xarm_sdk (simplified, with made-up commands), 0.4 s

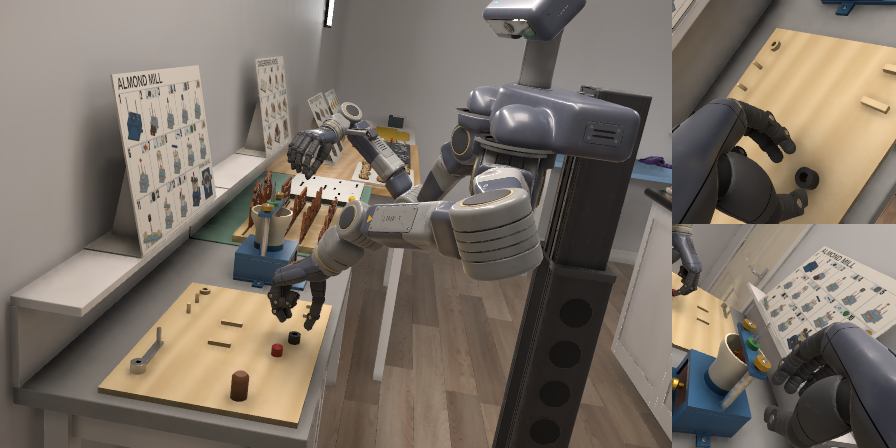R 471 -282 217, 22 48 -85, 31 79 53, 20, tips 15 30 124, 21 64 125, 4 64 125, -12 65 122, -28 67 109. L 393 202 59, 0 0 -100, -90 43 0, 34, tips 15 -22 125, 24 -71 125, 6 -71 125, -10 -40 66, -21 -39 60. Base. Camera 272 1210 549, 7 -95 -29, -99 -11 13
right.set_servo_cartesian([470.7, -282.3, 216.6, 148.2, 1.6, 157.9])
right.set_gripper_position(173)
right.move_thumb(14.6, 29.7, 124.1)
right.move_index(21.0, 64.4, 125.5)
right.move_middle(4.1, 64.0, 125.5)
right.move_ring(-12.4, 64.6, 121.7)
right.move_little(-27.6, 66.8, 109.4)
left.set_servo_cartesian([393.0, 202.4, 58.7, 180.0, 0.0, -115.4])
left.set_gripper_position(302)
left.move_thumb(15.0, -22.0, 124.6)
left.move_index(23.7, -71.2, 125.1)
left.move_middle(6.1, -71.0, 125.2)
left.move_ring(-10.1, -39.9, 66.0)
left.move_little(-21.1, -39.0, 59.7)
base.move(0.0, 0.0, 0.0)

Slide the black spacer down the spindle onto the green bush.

right.set_servo_cartesian([471.0, -282.0, 216.6, 148.2, 1.6, 157.9])
right.set_gripper_position(175)
right.move_thumb(14.7, 29.4, 124.2)
right.move_index(21.0, 64.4, 124.7)
right.move_middle(4.1, 64.8, 124.7)
right.move_ring(-12.4, 64.6, 121.8)
right.move_little(-27.6, 67.4, 109.2)
left.set_servo_cartesian([393.8, 202.9, 30.7, 180.0, 0.1, -115.3])
left.set_gripper_position(297)
left.move_thumb(14.8, -21.8, 124.6)
left.move_middle(6.1, -71.5, 125.3)
left.move_ring(-10.1, -39.9, 65.9)
left.move_little(-20.8, -38.9, 59.7)
